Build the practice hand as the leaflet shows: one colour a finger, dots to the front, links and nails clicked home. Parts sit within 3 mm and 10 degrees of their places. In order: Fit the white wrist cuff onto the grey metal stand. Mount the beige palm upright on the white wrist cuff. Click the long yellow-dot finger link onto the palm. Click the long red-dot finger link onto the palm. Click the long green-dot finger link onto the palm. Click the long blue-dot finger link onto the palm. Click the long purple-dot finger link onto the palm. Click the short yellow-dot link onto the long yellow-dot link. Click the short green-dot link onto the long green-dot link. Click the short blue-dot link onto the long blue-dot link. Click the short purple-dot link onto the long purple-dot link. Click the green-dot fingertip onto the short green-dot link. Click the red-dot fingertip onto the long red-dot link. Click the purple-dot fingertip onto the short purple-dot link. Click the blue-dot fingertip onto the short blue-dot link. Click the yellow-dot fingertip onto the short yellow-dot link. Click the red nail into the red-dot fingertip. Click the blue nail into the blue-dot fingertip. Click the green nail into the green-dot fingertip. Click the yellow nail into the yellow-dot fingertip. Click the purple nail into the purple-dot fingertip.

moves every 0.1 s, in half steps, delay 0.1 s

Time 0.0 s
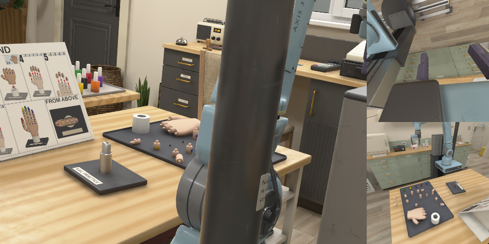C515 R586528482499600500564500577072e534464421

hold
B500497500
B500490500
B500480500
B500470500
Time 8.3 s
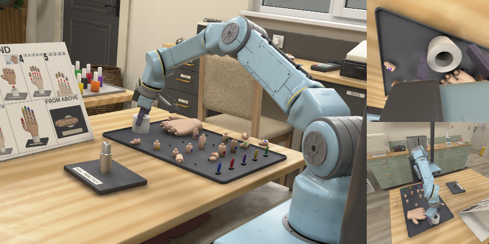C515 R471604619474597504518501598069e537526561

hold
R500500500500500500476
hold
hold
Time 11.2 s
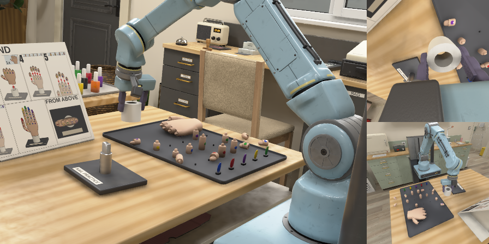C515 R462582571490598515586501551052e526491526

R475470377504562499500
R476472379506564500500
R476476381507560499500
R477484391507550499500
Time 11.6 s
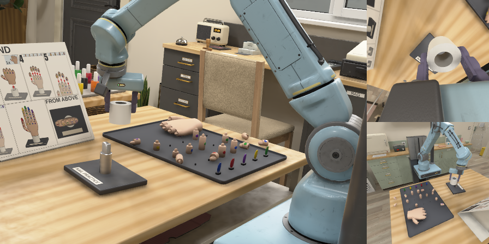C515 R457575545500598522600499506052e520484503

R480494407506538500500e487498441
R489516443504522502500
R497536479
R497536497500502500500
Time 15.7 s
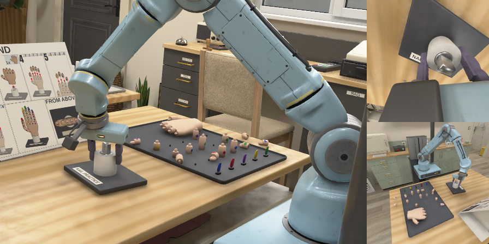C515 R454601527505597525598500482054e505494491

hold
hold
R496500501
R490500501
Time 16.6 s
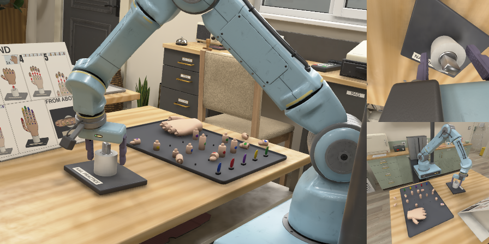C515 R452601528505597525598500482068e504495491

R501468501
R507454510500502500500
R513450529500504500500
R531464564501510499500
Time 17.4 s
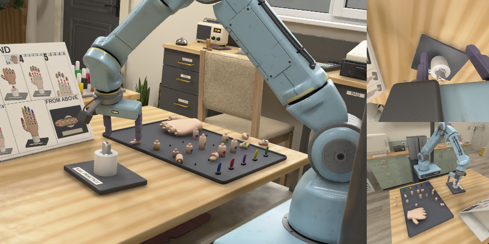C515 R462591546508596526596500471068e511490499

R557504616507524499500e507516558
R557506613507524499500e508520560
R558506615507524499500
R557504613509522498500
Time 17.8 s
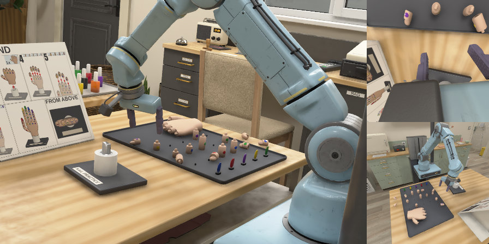C515 R474592572514595528589500454072e513494511

R558506615509522498500
R557506616507524499500
R557506616508524500500
R557506613510522499500
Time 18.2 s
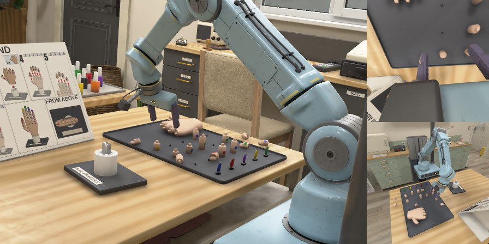C515 R486593597521593530580502440072e514501524

R557506613510522499500
R557508616511522501500
R556506612511522501500
R552506602508518500500
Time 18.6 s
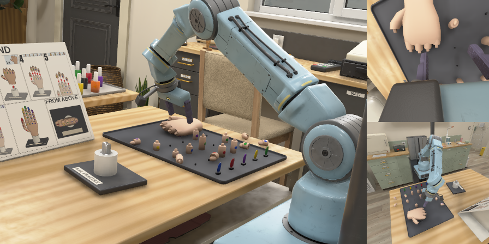C515 R498594622526591533568506427072e516512538

R545506591507514499500
R535504571506508500500
R524504551503504500500
R517500533
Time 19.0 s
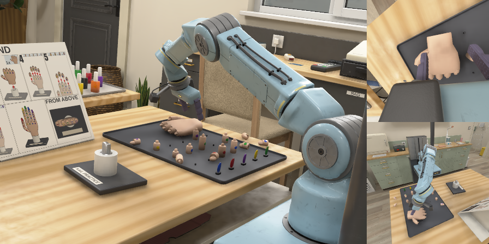C515 R508596641530589534560510420072e521526551

R509502519
R502500509
hold
hold
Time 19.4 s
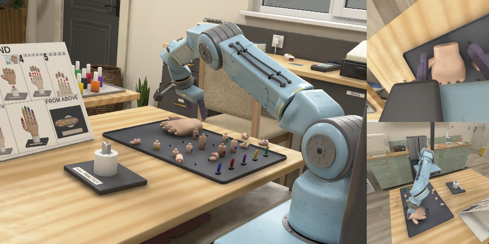C515 R510596646530589534559510420072e524530555

hold
hold
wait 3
R500514497
R500530497
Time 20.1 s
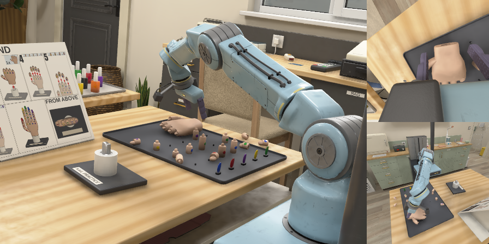C515 R510596646530589534559511420072e524530555

R500544500
R500548500
R502544496
R505530493
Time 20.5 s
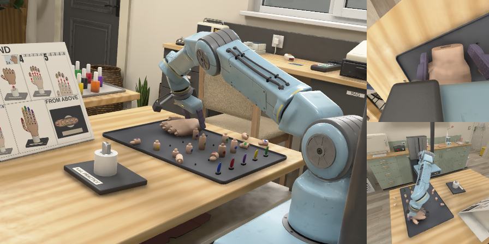C515 R510605646530589534559510420072e523534556

R505512493
R503504494
hold
R501500499
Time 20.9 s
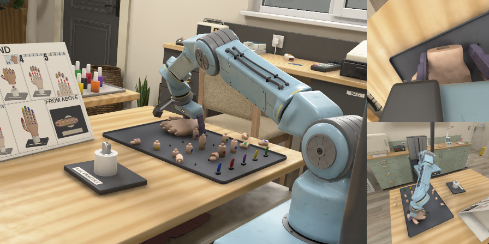C515 R511608645530589534559511420072e522534555

R503500500500500500460
R503500500500500500460
R500500500500500500460
R500500500500500500460
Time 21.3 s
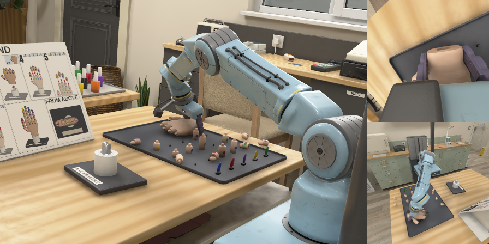C515 R511608645530589534559511420057e522534555

R500500500500500500490
R500500500500500500490
R500500500500500500490
hold
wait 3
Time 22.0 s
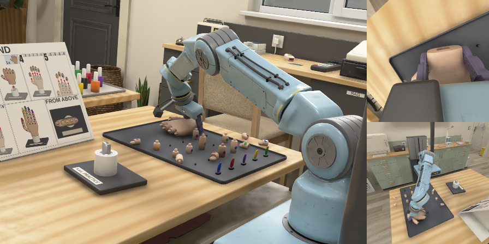C515 R511608645530589534559511420056e522533555

R500488500
R499476499
R494462487497500503500
R484454471493498507500e509450486
R469456439485498516500e513428475
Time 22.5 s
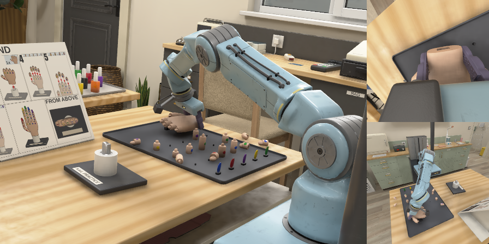C515 R511604644530589534559510420056e522530554

R456466410476498524500e517420468
R444474391469496531500e524420467
R439474382464496535500e534424472
R438476381464496538500
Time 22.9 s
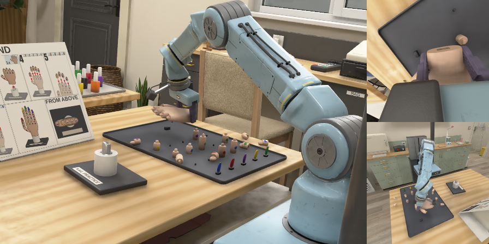C515 R502596626514597520560508420056e526514548

R438476381464496538500
R436476379463496539500
R436474379463496539500
R438474381463496539500
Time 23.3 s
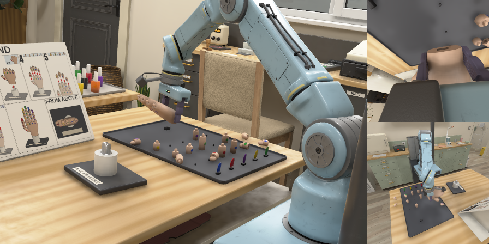C515 R489591600486599494560504420056e534500543

R438476378464494541500
R439476380466494539500
R438474381466496539500
R438474381464496541500e535496514
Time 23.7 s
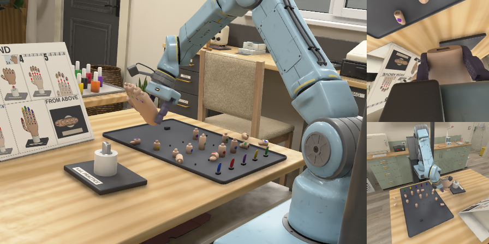C515 R476585574460587470562501422056e541494541

R438474381465496542500e531506523
R440474384467496541500e524514527
R440476384466496539500
R447484394472498531500
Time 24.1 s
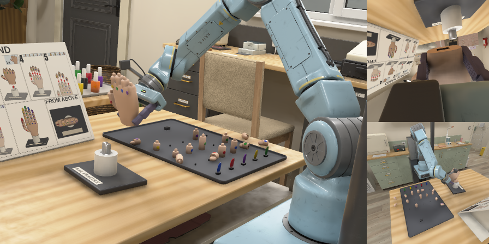C515 R462580549439561450564501423056e547494544

R456494410480500523500
R473516443488500514500
R490536480
R497534497497500503500
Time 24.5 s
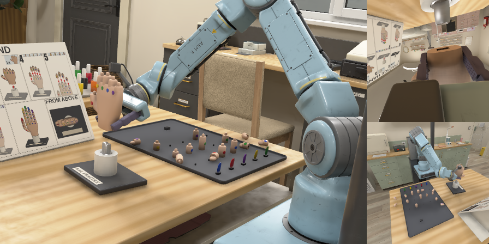C515 R453579530431542442565501424056e546500549

R500522500
hold
hold
hold
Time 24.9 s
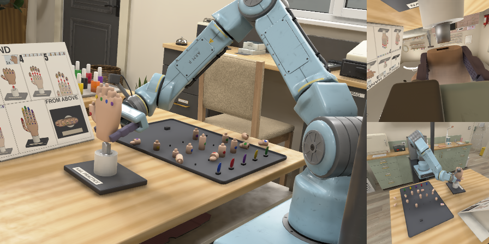C515 R453584530430541441565500424056e545504552

R500502500
R503506500
R503508500
R500510500499498499500
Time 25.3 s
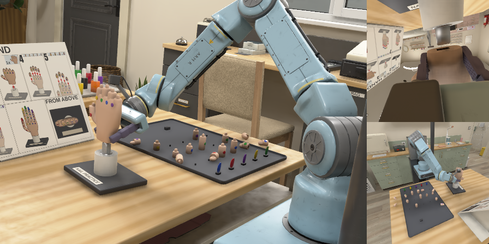C515 R453585530430541441565500424056e545504552

R500512500
R500512500500500500500
R500512500
R500512500
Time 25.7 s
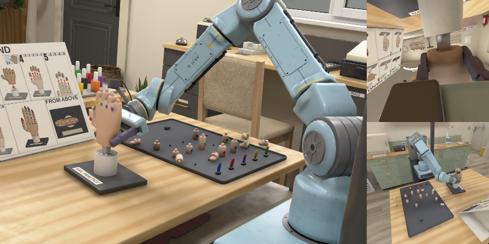C515 R453587530431541440565500424056e544506553

hold
hold
hold
R497508503
R498516504
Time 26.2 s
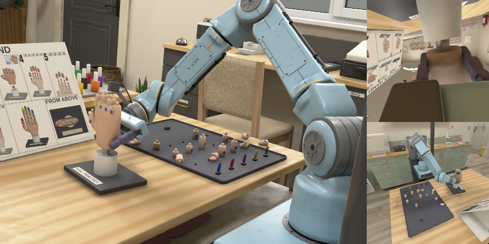C515 R454589529431541440565500424055e544507554

R498520504
R497518503
R497518503
R497518503
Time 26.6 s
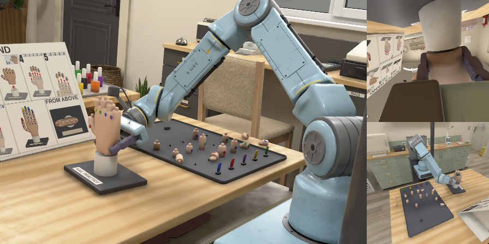C515 R454592529431541440565500424055e543510556

R497520503
R497524503
R497526503
hold
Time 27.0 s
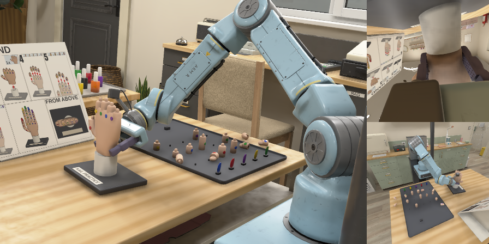C515 R454593529431539439565498424055e543512557

hold
hold
R497506503
R497496503507502499517
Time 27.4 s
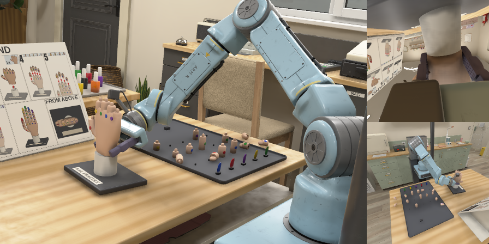C515 R454594529431539439565498424055e543512557

R497492503
hold
hold
hold
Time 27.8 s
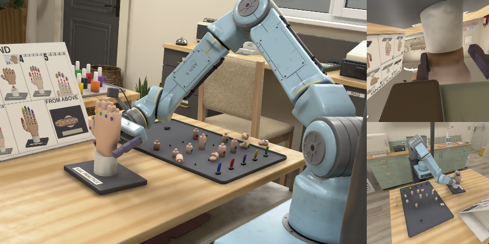C515 R453593530431541441565500424072e543510555

R497500506
R494500508
hold
R499500501
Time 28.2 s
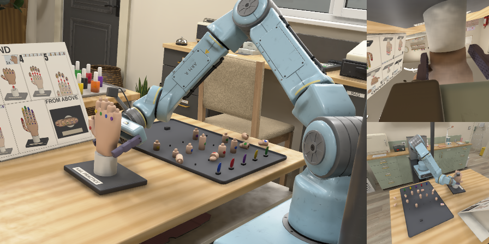C515 R453593531431541441565500424072e543510555

hold
hold
R511494509
R522490518503498500500
R531488526513494496500
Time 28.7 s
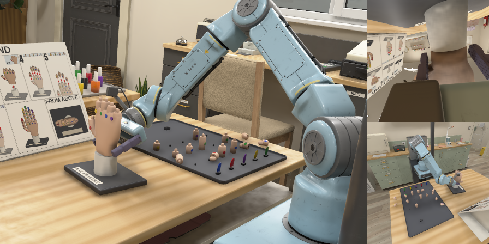C515 R453592531431541441565500424072e543510555

R538492527527490491500
R547502528539486489500
R552512528546482488460
R554518529550478484460
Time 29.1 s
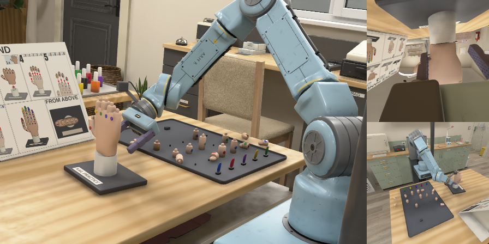C515 R462591537437555445570510429072e546501550

R557520530550476481460
R557522530548474481469
R557522530546470480500
R558522531545468475500
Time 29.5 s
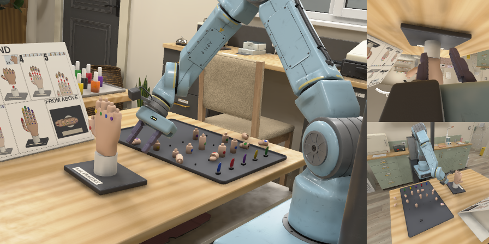C515 R474595544453579460583524450032e545492541

R558522528542468475500
R558522528541466474500
R557520530540466472500
R551518526532468473500
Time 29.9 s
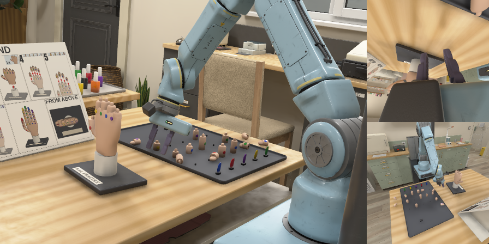C515 R486600550476595479596520479029e539487531

R547514525525472474500
R541514522521478478500
R535512517515484484500
R526510511
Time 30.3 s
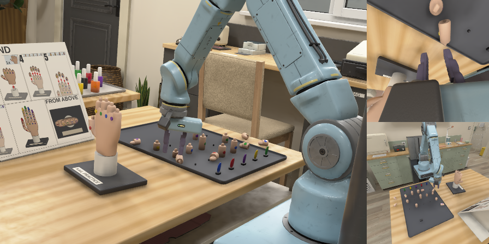C515 R496603556496600496600504502029e533486524

R517508506503498497500
R510504505
hold
R500500500
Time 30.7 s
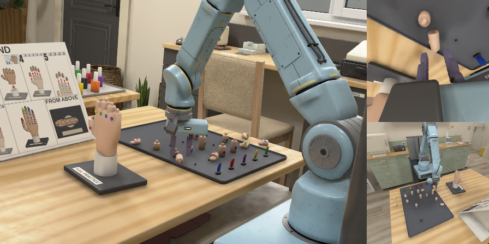C515 R500604558499600500600501506029e532486523

hold
hold
R500500500504500499500
R501500501511500501500
R501500501520500501500
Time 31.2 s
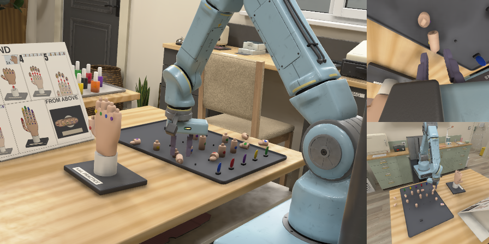C515 R500604558500600502600500506029e531486523

R503500503525502501495
R501498504530502500500
R503498506531500501500
R501498504525500501500
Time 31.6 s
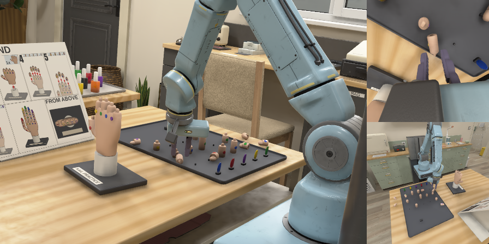C515 R501604559499598521600500505024e526484514

R500498503520500501500
R501498501513500499500
R500500500507500499500
R501500501503502500500
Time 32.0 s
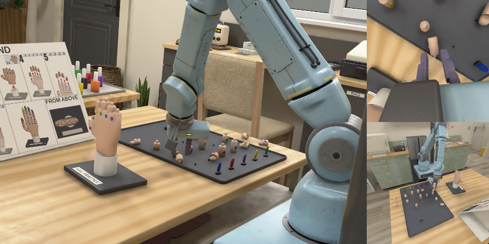C515 R501604559498594534600500505024e520485505

hold
hold
hold
R500514500
R500528500
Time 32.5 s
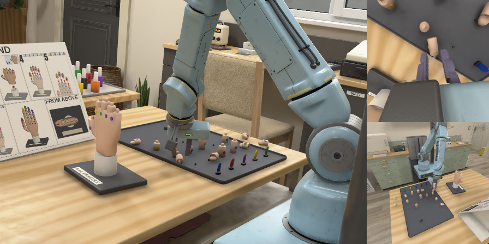C515 R501604559498594534600500505024e519485504

R501530501
R503524500
R501512499
R500512500500500500476
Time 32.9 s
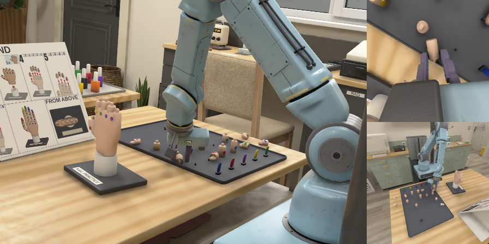C515 R502609559498594534600500505024e516488506

hold
hold
hold
R500512500
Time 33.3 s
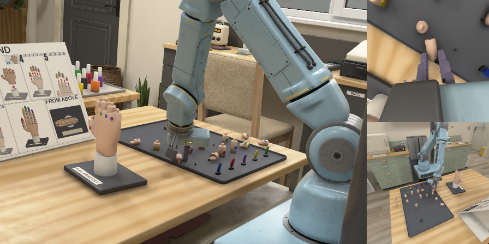C515 R502609559498594535600501505018e516488506

hold
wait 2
R499500499
R500486497497500500500
R498470489489502502500
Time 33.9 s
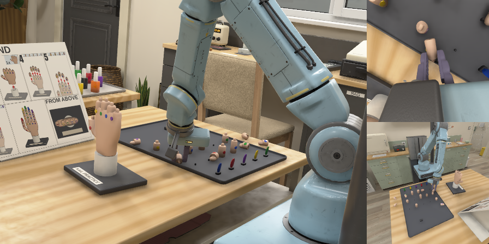C515 R502609559498594535600500505017e516488506

R497458479476504506500
R493466463461506508500
R488478446453506511500
R485486433447506510500
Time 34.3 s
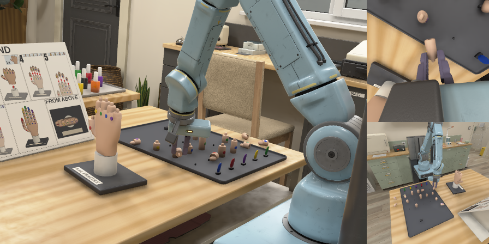C515 R501602554496598519600504501017e529482511

R484486428443508511500
R485488427441508510500e541510554
R485490427441508510500
R484490428443508509500
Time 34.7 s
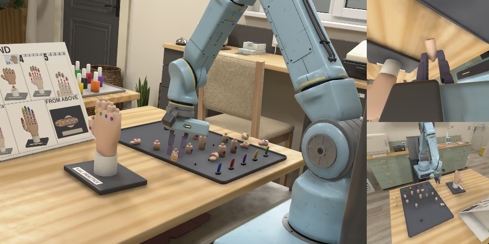C515 R498599540489597480599510492017e541481523

R485490430442508507500
R484490428442506507500
R485490430442506507500
R486490429440506506500
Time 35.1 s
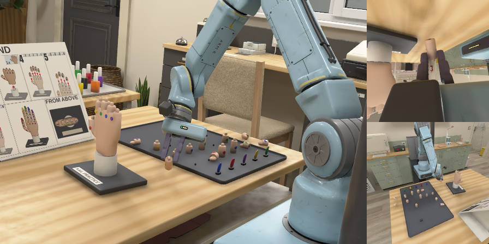C515 R495597524482580443598510483017e544487534

R486492431440504503500
R487498439446502503500
R488506446453502502500
R493524466469502501500
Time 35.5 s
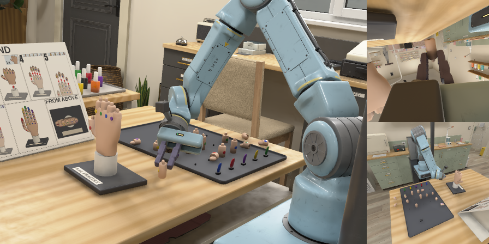C515 R492595510478550416597504476017e544499547

R498538486482502501500
R500534497490500501500
R500520500497500500500
R500510500
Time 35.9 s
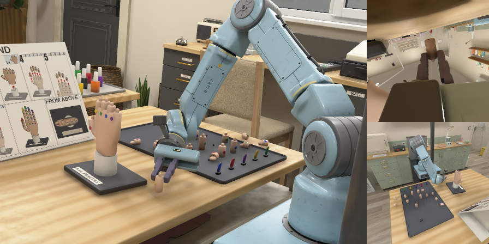C515 R491601505477534409597500475017e542511555

hold
hold
hold
R500506500
R501514501500498500500
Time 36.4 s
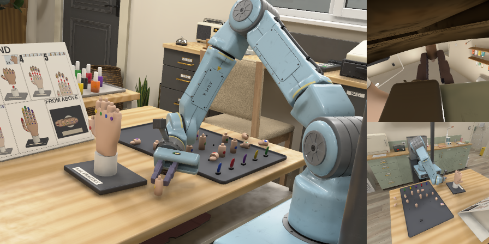C515 R491602505477535409597500475017e541512556

R501514501
R500508500500500500510
R500504500501500499508
hold
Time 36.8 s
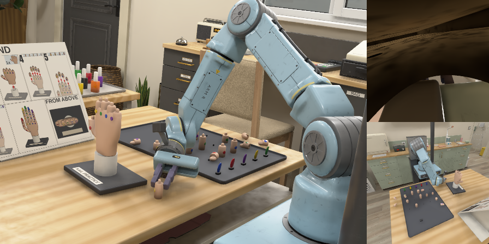C515 R491605506477535409597500476018e540514557

R500500500500500500500
R499500499
R497500500
R494500500
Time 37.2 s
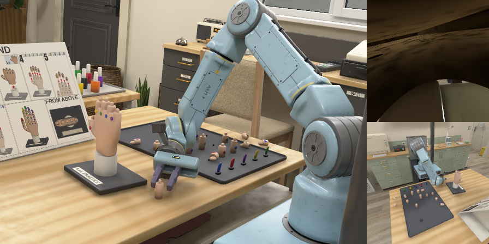C515 R491605506477535409597500476025e540514557

R496500501
hold
hold
hold
R500486500
